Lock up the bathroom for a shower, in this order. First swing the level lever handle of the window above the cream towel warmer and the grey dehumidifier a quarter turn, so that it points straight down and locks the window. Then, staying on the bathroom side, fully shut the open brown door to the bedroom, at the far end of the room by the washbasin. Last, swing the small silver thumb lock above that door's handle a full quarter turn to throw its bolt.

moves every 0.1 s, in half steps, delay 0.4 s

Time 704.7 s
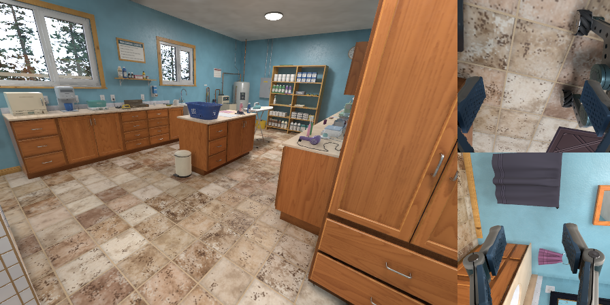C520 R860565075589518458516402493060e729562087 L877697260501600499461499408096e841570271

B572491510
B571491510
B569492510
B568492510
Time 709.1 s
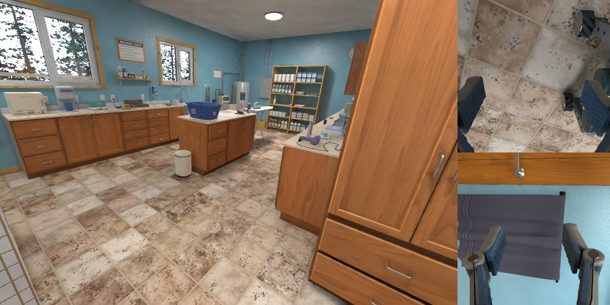C520 R999574016595518474517402496060e902570006 L999707201501600499476499403096e980579204

R498536501e501544502 L498538501e498542499
R498536501e502542501 L498536501e497542503
R498538501e501542502 L498538499e498542499
R498536501e502542499 L498536501e498542501
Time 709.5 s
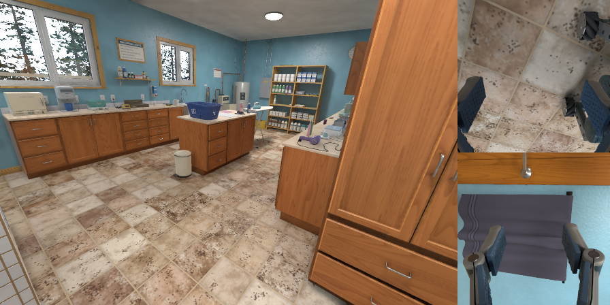C520 R999584016595518474517402496060e902580008 L999717201501600499476499403096e980590200

R498536501e502540499 L500534500e497540503
R498538501e501542502 L500538500e501542496
R498538501e501542502 L498538499e499542498
R498536501e500540500 L497536499500500500500e499540503
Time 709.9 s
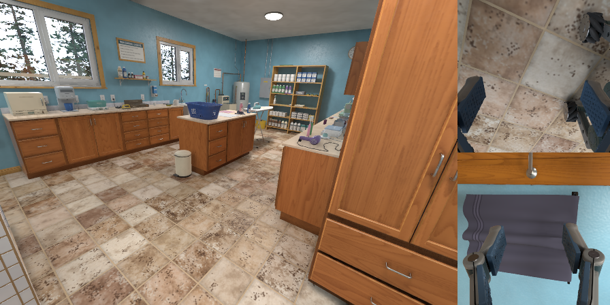C520 R999593016595518474517402496060e902590008 L999726201501600499476499403096e979599201

R498534501e502540499 L498534501e497540505
R498538501e501542502 L500538500e499542498
R498538501e501542502 L499538502e498542501
R498538501e501542502 L498538501e498542501
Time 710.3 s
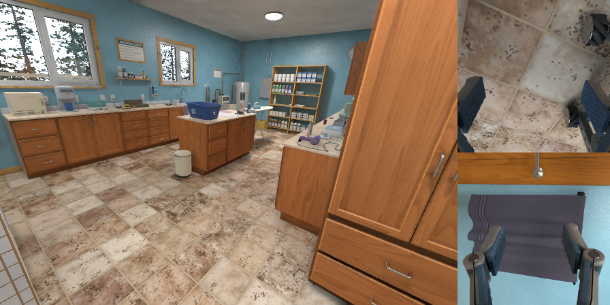C520 R999602016595518473517402496060e902599009 L999735201501600499476499403096e979608201

R498536501e500540500 L496536501e497540505
R498536501e500540500 L498536499500500500500e497540503
R498536501e501542502 L498536501e497542503
R498538501e501542502 L498538501e499542498
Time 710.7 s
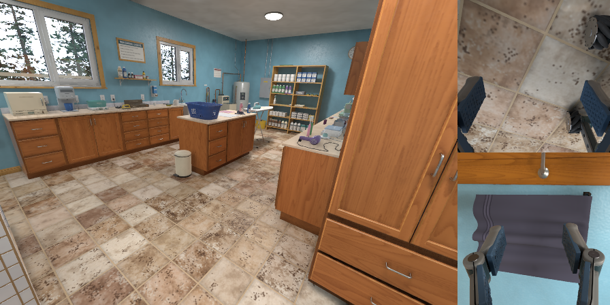C520 R999611016595518473517402496060e902608009 L999743201501600499476499403096e978617201

R498536501e501540502 L498536501e499540502
R497536499e501540502 L500534500e497540505
R498536499e501542502 L498536501e497542503
R498536501e501542502 L500538500e499542502
